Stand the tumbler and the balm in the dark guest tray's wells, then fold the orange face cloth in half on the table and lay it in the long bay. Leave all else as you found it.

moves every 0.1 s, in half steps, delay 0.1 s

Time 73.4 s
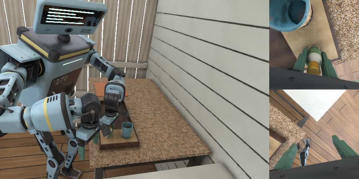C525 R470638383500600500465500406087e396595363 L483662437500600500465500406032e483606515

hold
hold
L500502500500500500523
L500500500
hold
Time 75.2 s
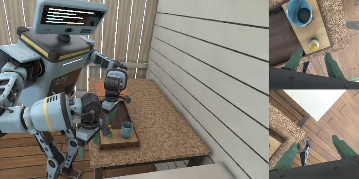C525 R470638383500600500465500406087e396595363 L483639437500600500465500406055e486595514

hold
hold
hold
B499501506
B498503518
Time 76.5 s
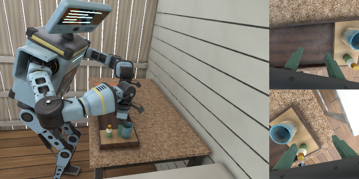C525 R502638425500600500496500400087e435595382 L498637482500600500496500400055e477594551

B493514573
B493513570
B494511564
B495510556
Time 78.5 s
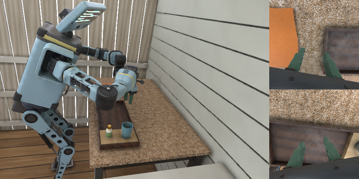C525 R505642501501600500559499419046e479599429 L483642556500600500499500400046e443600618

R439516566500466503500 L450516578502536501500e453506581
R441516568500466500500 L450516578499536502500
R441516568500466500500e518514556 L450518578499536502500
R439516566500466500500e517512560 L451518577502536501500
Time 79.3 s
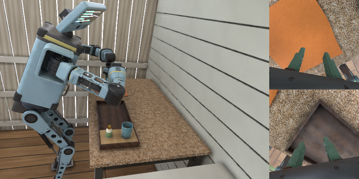C525 R478649531500600500591500459046e486606453 L461650590501600500446500416046e418602652

R439518566500466500500 L445518574499536502500
R439516566502466501500 L444516573500536503500
R441514568502466501500 L442516572502536501500
R442516566500466500500 L441516571500536500500e406476537
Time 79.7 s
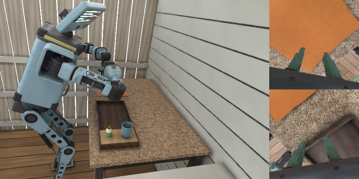C525 R464653546500600500599500484046e486610471 L449653607500600500425500434046e400600663

R439516566500466500500 L438516568500536500500
R439516566500468500500 L436514567500536500500
R443514562500468500500 L436516564502536501500
R447514557502470501500 L440514559502534501500
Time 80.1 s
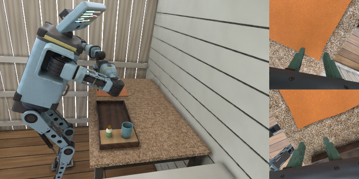C525 R451657560500600499599500510046e483612489 L435657622500600500409500458046e378595670

R462510544502478501500e483496549 L456510544500526500500
R475506529500486500500 L472506529500516500500
R488504514 L485504514
hold
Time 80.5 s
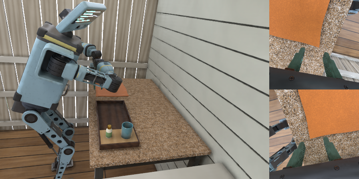C525 R443659569500600499597500525046e479612501 L426659631500600500404500474046e362591672

L500500500500500500500
hold
R500502500 L501502498
R500512500500498500500 L501512496
R498526499 L500526494
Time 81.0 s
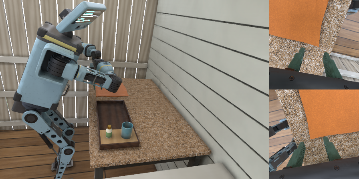C525 R443659569500600500597500525046e479612501 L426659631500600500404500474046e362591671

R498546499500498500500 L499544492
R496558499 L498556490
R498550499500498500500 L498550490
R498538499 L500538494
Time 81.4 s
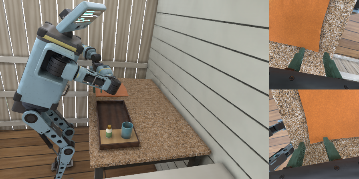C525 R443668569500600499596500526046e477617500 L426668629500600500404500474046e364594671

R498530499 L500528497
R500524500 L498522499
R500514500 L500514500
R500514500
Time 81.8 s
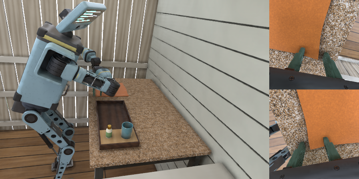C525 R442674569501600500596500527046e476619500 L426675628501600500404501473046e365597671

hold
hold
R504512501500500503489 L504508501500500503489
R510510504500500503477 L510510504500500503477
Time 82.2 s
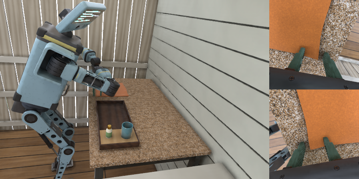C525 R442674569501600500596499527045e476619500 L426675628501600500404501473046e365597671

R510510504 L512510505497500503500
R504510501498498506490 L504510501496500505490
R507510501497498503490 L507510504499500504490
R506512502497500503491 L510512506500500503490
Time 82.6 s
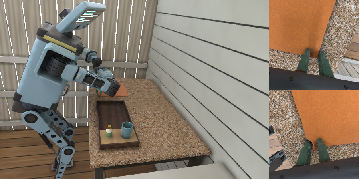C525 R446674570502600501596498527015e477619499 L429674628501600500404501473021e367597671

R507512501499500504493 L513512506500500500490
R504512501499500504495 L513512506500500500491
R504512501 L506512505500500503494
L503510505502500501495
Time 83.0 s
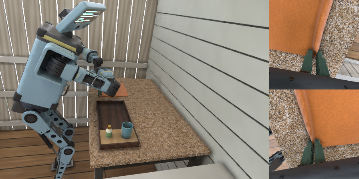C525 R447674570501600501596499527005e477618499 L431675629500600499404500473008e368598671

L502510504
L502512504500500500500
hold
hold
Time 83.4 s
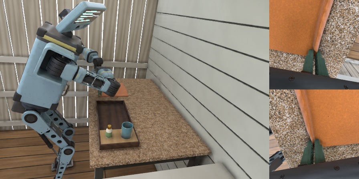C525 R447674570500600501596499527005e477618499 L431675629501600500404500473007e369598670

R509498502 L508496507e507492501
R519480506 L518480510
R533454508497500500490 L532454512
R540434509 L540432511
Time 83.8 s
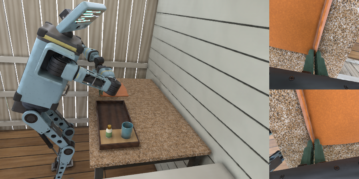C525 R450671571500600500596500527005e478617499 L434671630500600499404500473005e370597671

R549430511500500500500 L549428514
R558436516e516452503 L558436519502500501490
R571454519 L571454522
R581472523 L581472526
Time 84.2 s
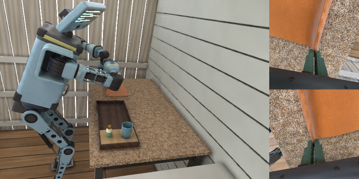C525 R462656574500600501596500527005e481608500 L446656633500600500404500473005e376594671

R588494524 L588494527
R590510525 L588510527
R581524520 L578524523e560510480
R568532517 L567532521e551508481
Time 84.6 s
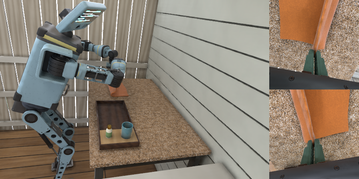C525 R481655580499600500596501527005e482603502 L465656639499600499404499473005e391596667

R556538515 L556538518
R550544512 L549544517
R546548511 L545548515
R543550511 L543548514
